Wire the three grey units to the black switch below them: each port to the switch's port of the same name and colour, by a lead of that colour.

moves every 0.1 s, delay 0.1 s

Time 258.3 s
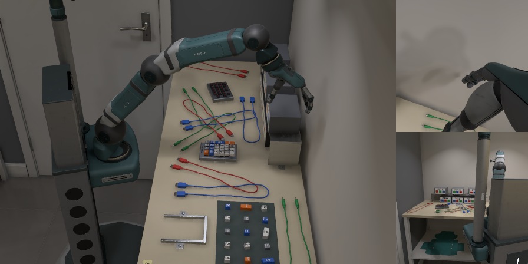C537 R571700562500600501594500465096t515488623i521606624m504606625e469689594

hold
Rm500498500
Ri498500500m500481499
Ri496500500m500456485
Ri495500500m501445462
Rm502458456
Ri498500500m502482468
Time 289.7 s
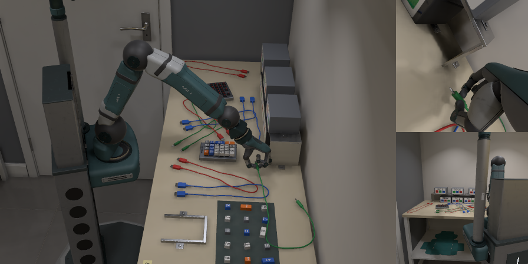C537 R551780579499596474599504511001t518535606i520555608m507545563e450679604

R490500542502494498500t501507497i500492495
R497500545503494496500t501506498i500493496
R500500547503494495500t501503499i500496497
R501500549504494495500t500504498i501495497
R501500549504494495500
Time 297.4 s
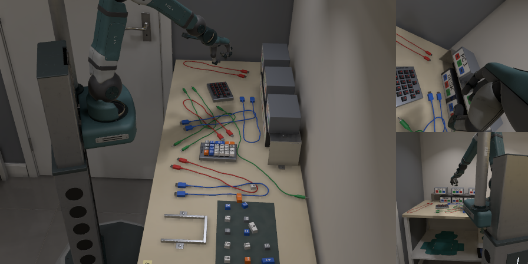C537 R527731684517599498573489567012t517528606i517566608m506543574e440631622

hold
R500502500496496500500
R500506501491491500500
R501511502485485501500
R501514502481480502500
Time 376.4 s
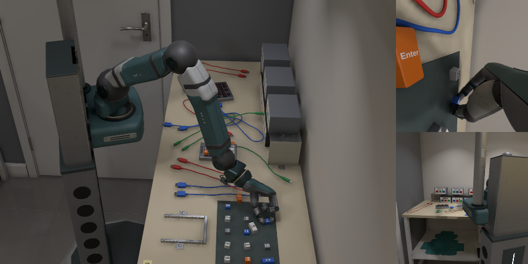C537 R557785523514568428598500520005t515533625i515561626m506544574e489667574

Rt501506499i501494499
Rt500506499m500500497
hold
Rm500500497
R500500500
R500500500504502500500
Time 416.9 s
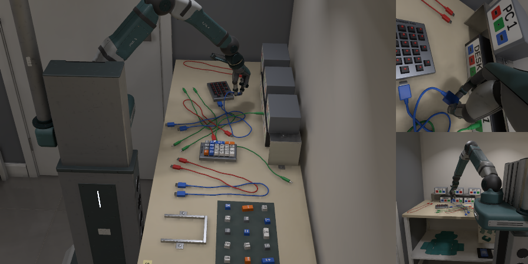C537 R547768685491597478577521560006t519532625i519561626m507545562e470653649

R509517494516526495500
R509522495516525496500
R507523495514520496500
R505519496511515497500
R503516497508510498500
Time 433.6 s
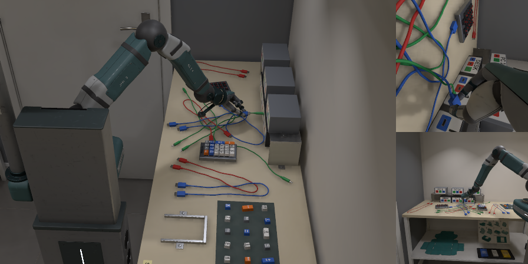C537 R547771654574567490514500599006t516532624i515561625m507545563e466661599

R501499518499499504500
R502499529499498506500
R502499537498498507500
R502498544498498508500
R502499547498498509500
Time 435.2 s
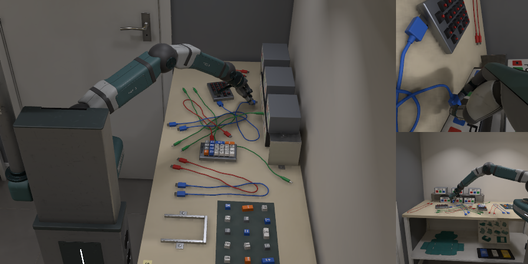C537 R559779688556581486511509599006t516532624i515561625m507545563e473689614

R504499500500502502500
R507499500499503504500
R508499500499503504500
R507500500
R504499500
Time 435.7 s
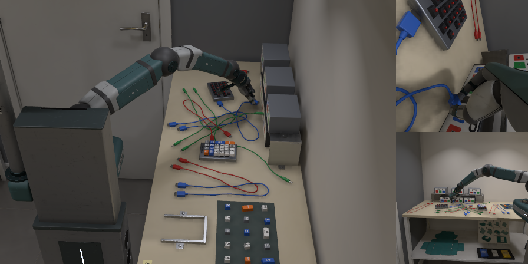C537 R562779688552584483514511598006t516532624i515561625m507545563e474692614

hold
R500500500500500500500
hold
R499499500
R494497500
R487494500500499500500
R479491501500498500500
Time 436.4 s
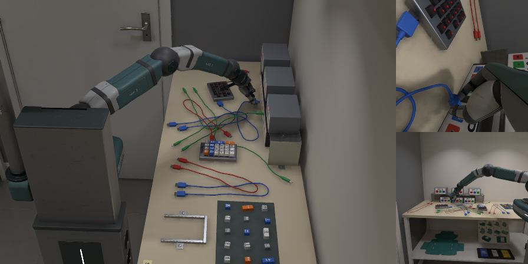C537 R561778688552584484514511598006t516532624i515561625m507545563e474692614

R475490501500497500500
R477491501
R482493501500498500500
R489496501
hold
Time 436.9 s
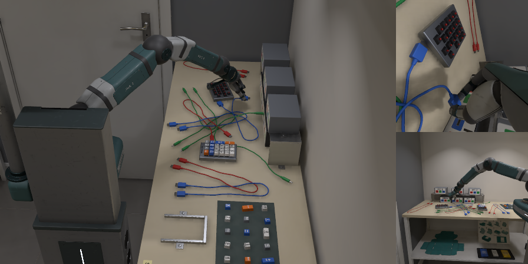C537 R550774688553584486510510599006t516532624i515561625m507545563e469681613

R500500500499500501500
hold
hold
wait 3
R500500499
hold
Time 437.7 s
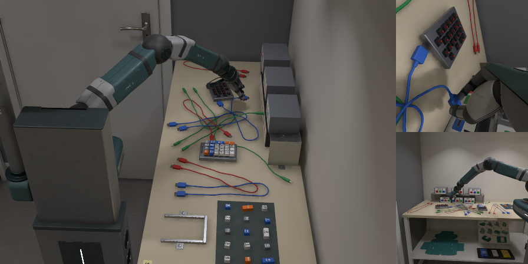C537 R550774688552584485510511599006t516532624i516561625m507545563e468680613

hold
hold
R492504500503501500500
R483509500505502501500
R477513500506503501500
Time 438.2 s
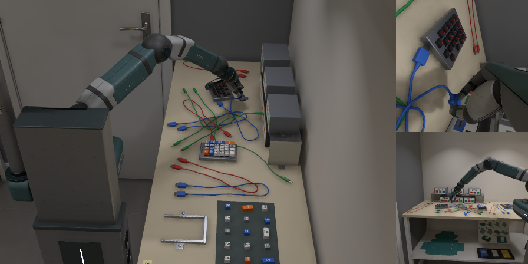C537 R548775688552584487511509599006t516532624i516561625m507545563e468680613

R477514501507503501500
R481515501505503501500
R488514501503502501500
R495514500
R498514500
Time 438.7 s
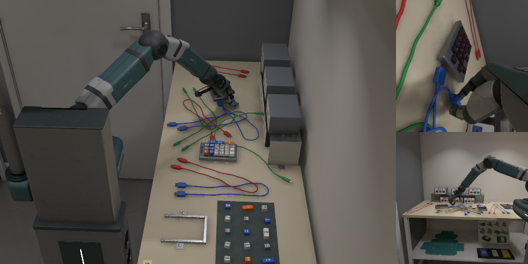C537 R539782689550586492515500599006t515532624i516561625m507545563e466678614

R500508500500500500500
R500503500
hold
hold
Rt504520493i503480492
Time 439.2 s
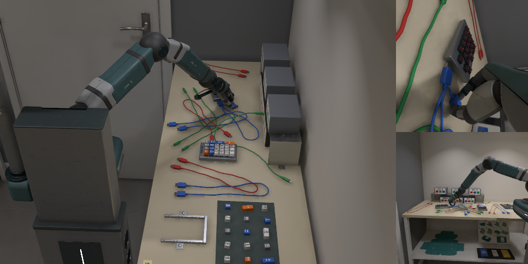C537 R539785689550586492515500599006t515532624i515561625m507545563e466680615

R500501500t504516495i503484494
R500501500500497497500t503513496i502487496
R499502500499494493500t503511497i502489497
R498503499499491488500t502509497i501490497
R498503499499489484500t502508498i501491497
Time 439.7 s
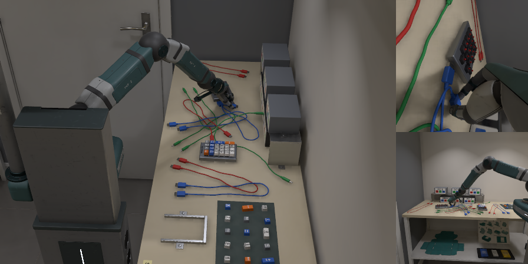C537 R539785689559581495508500600006t516532624i515562626m507545563e466679615

R497504499500488481500t502507498
R497504499500489481500i501492498
R498503499500492484500t501506499
R499502499500494488500
R499502499500497493500i501492498
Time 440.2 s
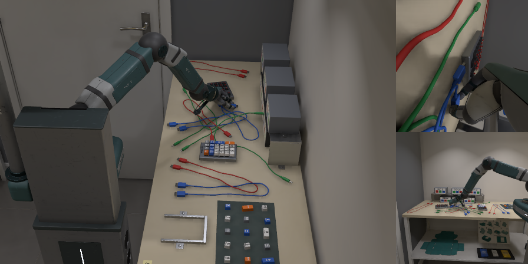C537 R538785688578563505493500600007t516532624i515562626m507545563e465680616

hold
Ri501493498m500500501
hold
Rt501508498i501490497
Rt502515495i503483494m500499501
R500499500t503522492i504477490
R500494500i504477490m499500500
R500488500t502519493i504479492m500501499
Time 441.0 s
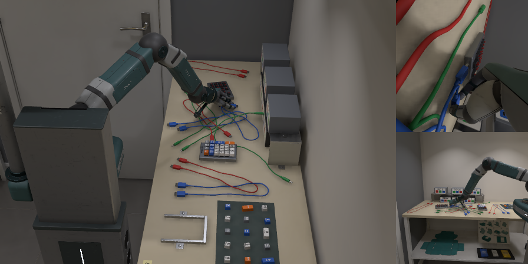C537 R538785688580560507491501600005t516533624i515561625m507544564e465680616

R500481500t500513496i502487496m500501498
R500478500t500510497i501490497
R500479500i501489497
R500483501
R500491500
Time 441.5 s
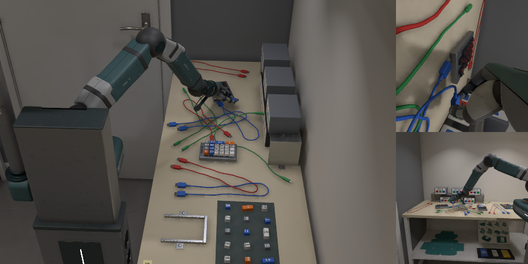C537 R538776688580559507491500600007t516532624i515562625m507545562e463673614

R500497500500500499500
hold
hold
R507501499500501501500
R515501499500503502500
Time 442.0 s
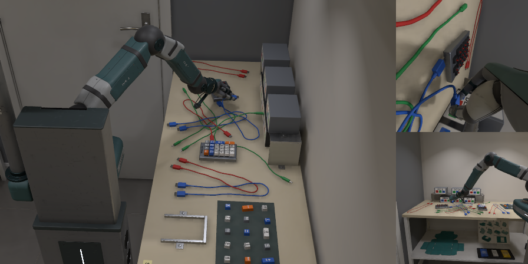C537 R538774688581559507491500600007t516532624i515562625m507545562e463673613

R524503498500504503500
R529504498500505503500
R532507497500505502500
R531509498500504501500
R526509499500503500500t500511497i502487496
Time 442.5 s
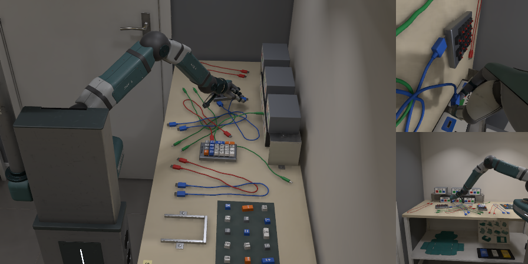C537 R550776687578562502498500600007t516532624i515562625m507545562e468679613

R519506499500502500500t500510497i502488496
R510503499
hold
hold
hold
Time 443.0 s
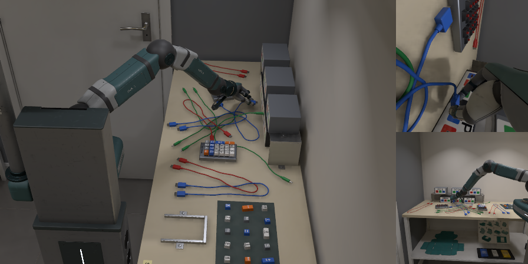C537 R559779687578562499501501600007t516531624i515561625m507545562e471685613

R505500501
R510500501501501499500
R509500501
hold
R500499500
hold
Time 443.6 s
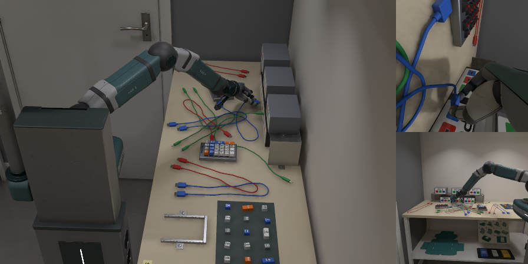C537 R562779687579562499502500600007t516531624i515561625m507545562e472687613

hold
R502500500501501500500
R503500499502501499500
R504500499502501499500
R504500500
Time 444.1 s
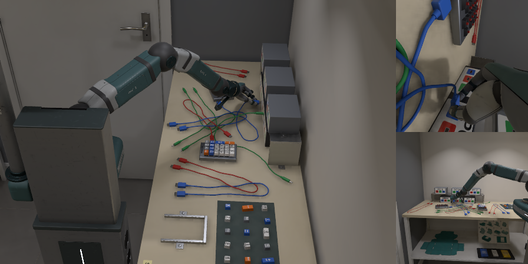C537 R562779687579561499503498600007t516531624i515561625m507545562e473687613

R504500500
R503500500
R504499499
R504500499500501500500t501512497
Rt500515496i502486496
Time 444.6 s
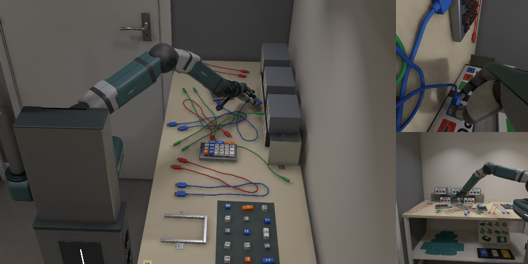C537 R564779687579561499504498600007t516531624i516561625m507545562e473688613

Rt501517495i503484494
Rt501519494i503481493
Rt501520493i504479492
Rt502526489i505474488
Rt503531487i506469485
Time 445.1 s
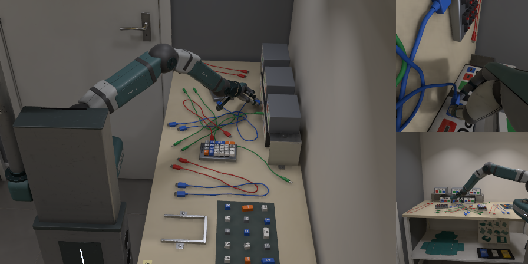C537 R564779687579561499504497600006t516532624i517561625m507545562e473689613

R503500500t502532486i505468484
R504500499t503533485i507467483
R506500498t502532486i506468484
R507500498500501500500t502530487i506470485
R508500498t502529488i506470486
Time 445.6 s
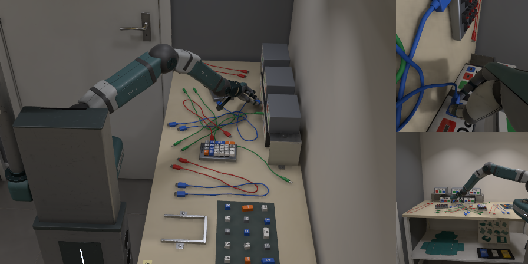C537 R564779687579561498504498600005t517533624i516561625m507545562e473689612

R508501498t501528489i505471487
Rt501527489i505472487
R508501497t501526489
Rt501526490i505473488
Rt501525490
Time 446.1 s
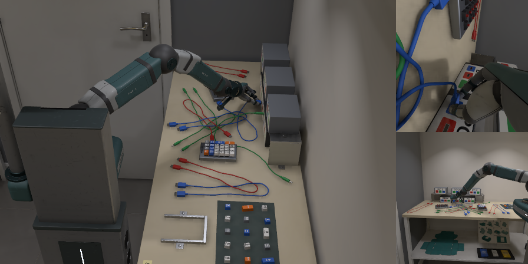C537 R565779686579561498504498600005t517533624i517561625m507545562e474689612

Rt501526489i504472487
R506501498
R508501497
R510501495500501500500
R511501495t501527489i504471486
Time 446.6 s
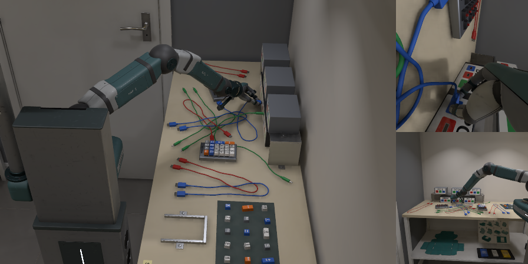C537 R565779686579561498504498600005t517534624i518562625m507545562e474689612

R513502495t502528488
R512502496500501500500t502529487i504469485
R510502496t502530487i506468485
hold
Rt502530486i506467484
R507502496t501523490i504474489
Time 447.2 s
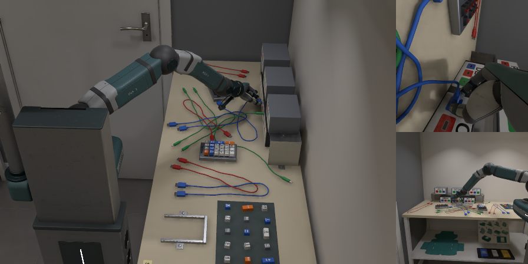C537 R567779686579562497505498600004t517534623i515563625m507545562e474690612

R504501499t500508498i501491498
R501500501501500500500t500499500i501501500
R501500501t500497500i501503500
R501501501500500500500t500495500i501505500
Rt499492500i500505500m500499505
R499500501t498493501m500498507
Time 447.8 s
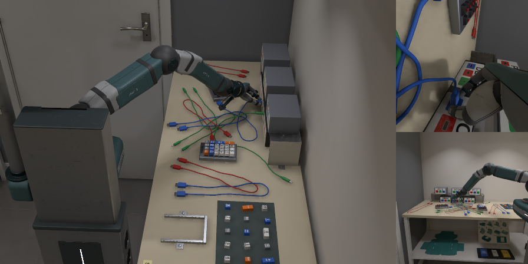C537 R567779686579562498505498600011t517530624i516567626m507545562e474690612

Rt498496501i499501500m500499508
Rm500500506
Ri499499500m499500505
R500500499m499500502
Rm500500502
R494501499500499500500
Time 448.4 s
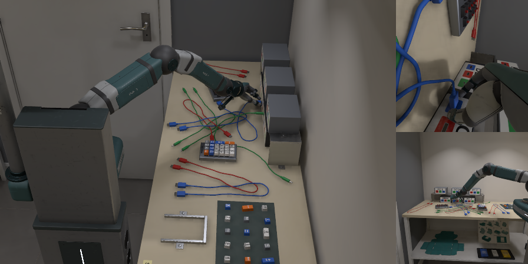C537 R566779687579562498505498600017t515524625i515569626m506543573e474690612

R487501500
R483501500500498500500
R483502500500498500500
R489502500
hold
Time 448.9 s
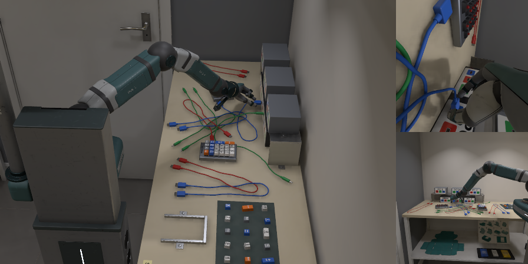C537 R560779686579561500503498600017t515525625i515569626m507543574e472686613

hold
R500500500
Rt500507500i500494500
R499501502
Ri500493500
R499501502t500506500i501493500
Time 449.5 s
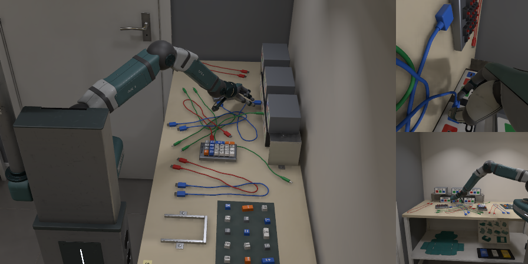C537 R559780687579562500502498600010t515529625i515565626m507543574e472686613

R500500501t500505500i501493500
Rt500506500i501494500
R501500500t500505498i501494498
R504499499t501514495i502486495m500500498
R507499498t499502500i500499500m499500500
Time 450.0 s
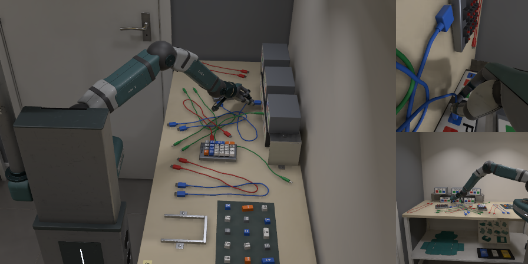C537 R559780687579562500502497600000t516537625i516556626m507543574e472686613

R508498497500501500500t499504499i500496499
R510498497t499510497i502489496m500500498
R511499498t499515494i503483493m500500497
R513499497500501499500t498512496i502486495
R515500496t498511496i502487495m500500497
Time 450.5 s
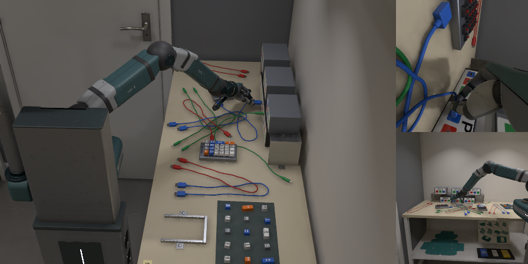C537 R560779687578562499503498600000t518539624i517556626m506544572e472687613

R514501496501502500500t499509497i502488496m500500497
R516499495t498508498i501490497m500500497
R517500495t497507498i500491497m500500497
R517500495t497506498i500492497m500500497
Rt497505499i500493498
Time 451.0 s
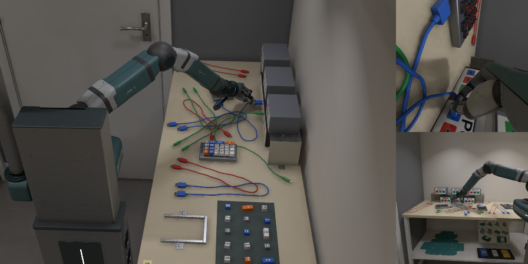C537 R561779687578562499503498600000t518538624i517556626m506544566e473687613

Rt497503499i500495498m500501499
Rm500500501
R516500495i500495499
R509500497500500499500t497499500i499499500m500500502
R503500499t496492500i498507500m500500502
R502501499501500499500t497487500i498512499m500498505
R502500500501500499500t497486500i498513499m500498505
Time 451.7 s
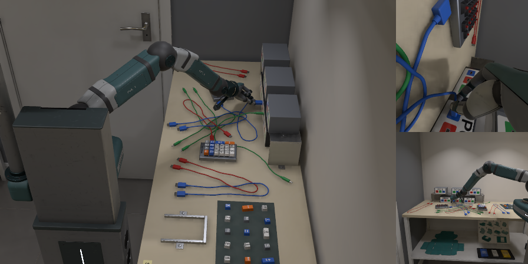C537 R561779687578562499503498600000t518538624i517557626m506544568e472687613

Ri498513500
R501500501t499497500i498511501m500500502
R499501501i500502500m500501501
Ri500498500m500501501
Rm500501501
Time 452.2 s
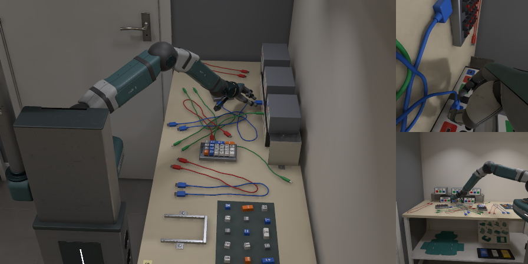C537 R561779687579561500503497600017t515525624i515571625m506542573e472687613

R500500499t501500500
R500498499t501501500i500499500m500501501
R496493499t501500500
R492486499500499500500
R485480500500498500500t500499500
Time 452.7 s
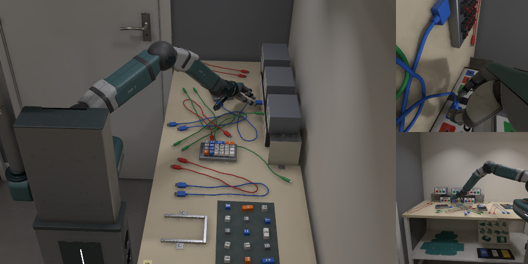C537 R560778687579562500503497600016t515525624i515569625m506543574e472686613

R480476500500498500500
R480478501500498500500
R485483501499498500500
R492491500
hold
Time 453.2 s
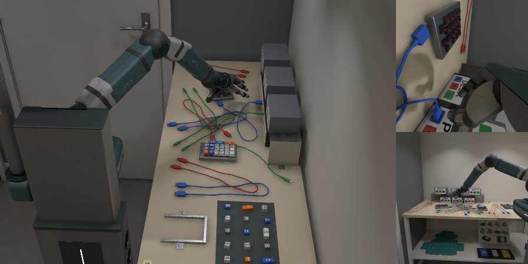C537 R551767687579561502499498600017t515524624i515569625m506543574e466674611

hold
hold
hold
B501500500
B510500499
B525500497
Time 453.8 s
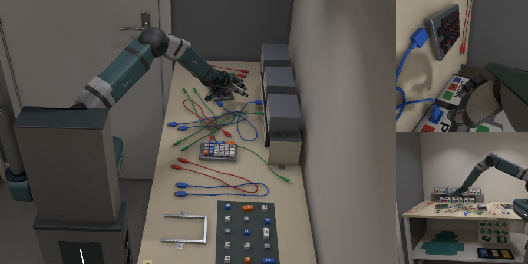C537 R551767687579561502499498600017t515524624i515569625m506543574e466673611

R500501503500500500500 B540500496
B546500495
B542500496
B528500497
hold
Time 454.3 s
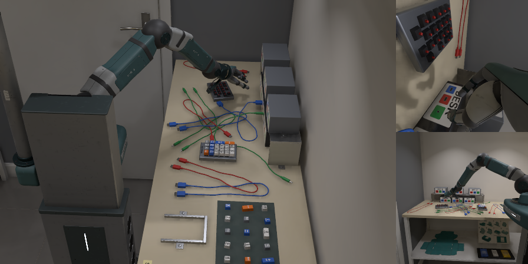C537 R554767704579561501500498600017t515524624i515569625m506543574e468674628

hold
hold
hold
hold
hold
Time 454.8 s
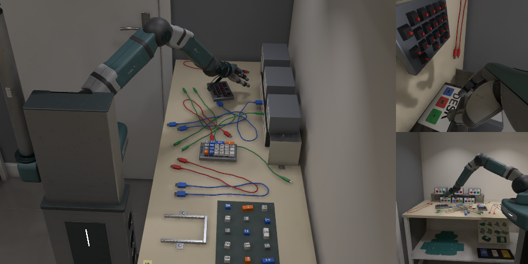C537 R554767706579561501500498600017t515524624i515569625m506543574e468673631

hold
hold
R497499498501502505500
R493498495502505511500
R488497491502509518500
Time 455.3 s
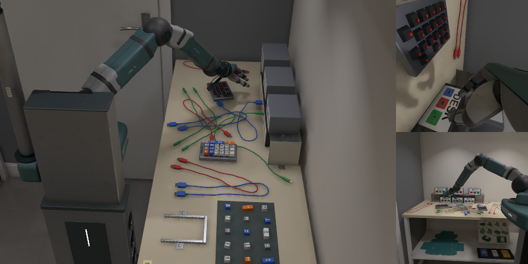C537 R554767705576565500502497600017t515524624i515569625m506543574e468672630

R484498489503512523500
R481497486503517527500
R480497485503520529500
R479497484501523530500
R479498484500524529500
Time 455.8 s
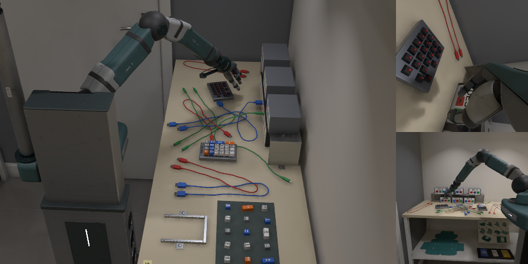C537 R544767699545589490527497596017t515524624i515569625m506543574e465666627

R479499484499526528500
R479500484498527526500
R479501483497529525500
R479501483495529524500
R479501482494530523500
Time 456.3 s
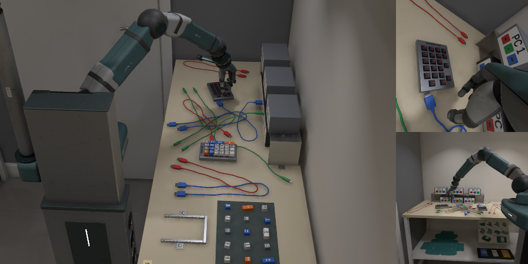C537 R531767691491598481564521574017t515524624i515569625m506543574e465664625

R478502482492531521500
R478502481491532519500
R478503481489532518500
R477502481487531517500
R476502481485531515500
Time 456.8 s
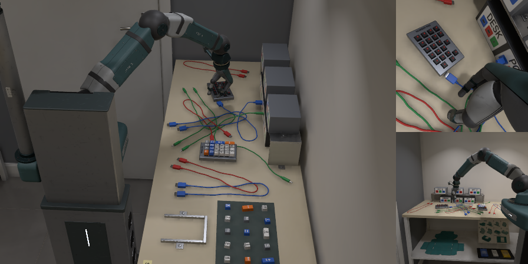C537 R517768680444582487579557522017t515524624i515569625m506543574e466666625

R475502481484531514500
R475503481482531512500
R474503481480531510500
R473502481478530509500
R472501482477528508500
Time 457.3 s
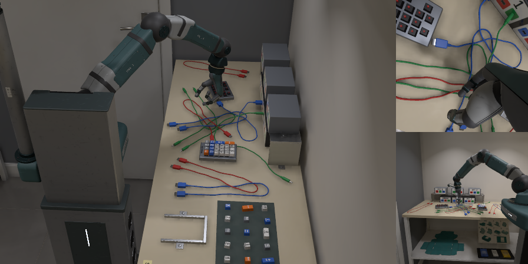C537 R505768672426567501563570467017t515524624i515569625m506543574e467667626

R472501482475527506500
R471502482473526504500
R470501482471524503500
R470501483469522501500
R470501484468520500500
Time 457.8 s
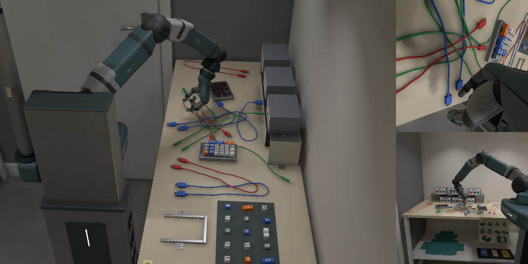C537 R490768663422562509528548417017t515524624i515569625m506543574e467670629

R473504485470516498500
R477507488474512497500
R485513492482507498500
R493518496491503499500
R498514499
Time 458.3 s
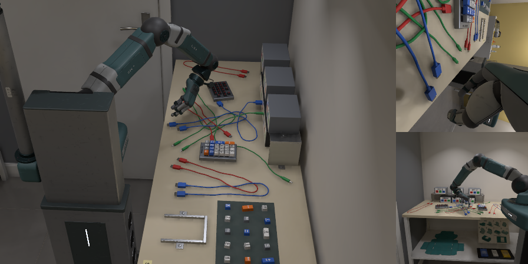C537 R478771656426567499504503400017t515524624i515569625m506543574e466676634

R500506500500500500500
hold
hold
hold
R500508500
R500517500
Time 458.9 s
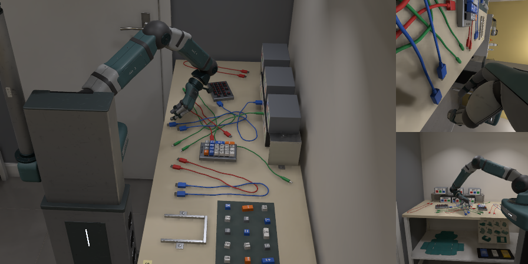C537 R478775655426567498503501400017t515524624i515569625m506543574e467679635

R500520500
R500518500
R499515500
R499513500
R500508500
